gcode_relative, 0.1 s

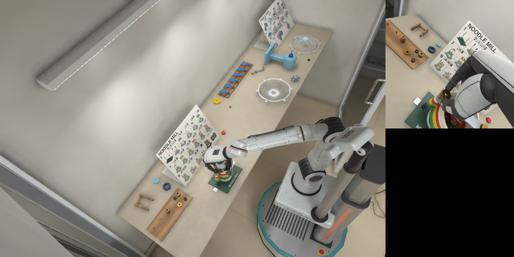R 510 264 199, -1 1 -100, 99 13 -1, 9, tips 19 44 176, 22 86 178, 9 63 97, -14 59 86, -30 57 78. Base. Camera 88 814 1527, 41 -44 -80, -85 -50 -16

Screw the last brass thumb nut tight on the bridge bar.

G91 G1 X0.0 Y0.6 Z0.7 A0.0 B-0.5 C-3.7 S0.0
M100 (thumb) 0.6 2.1 -0.1
M100 (index) 0.2 -1.4 -0.3
M100 (ring) 0.1 0.6 -1.3
M100 (little) -0.1 0.3 -1.6
